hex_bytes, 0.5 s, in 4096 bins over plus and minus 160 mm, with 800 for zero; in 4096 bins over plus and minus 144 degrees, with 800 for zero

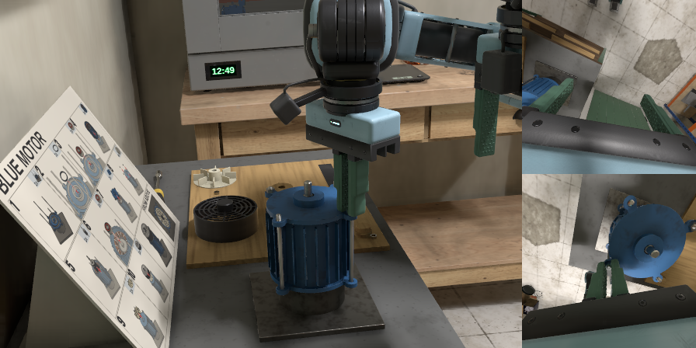R 92 313 689, 0 100 0, -59 0 81, 9. L 248 228 579, 0 100 0, 29 0 -96, 110. Base. Camera 479, -2 36 93, 100 6 0

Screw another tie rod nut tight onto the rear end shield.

8008008007FF7FFB69F0F800800800800800800000800800800
